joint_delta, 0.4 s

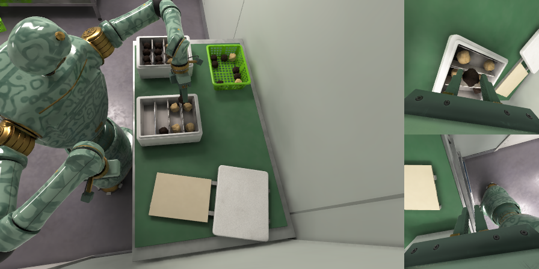R joints 121 51 -82 122 -115 127 88, 426 -205 159, 1 0 -100, -87 -50 -1, 14. L joints 127 60 -96 117 129 -89 125, 510 213 150, 25 -28 -93, 61 -69 38, 39. Torso joints 205. Base. Camera 720 -266 921, -8 41 -91, 92 38 9

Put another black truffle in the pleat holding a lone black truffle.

L488390521559484550540499 B500500500
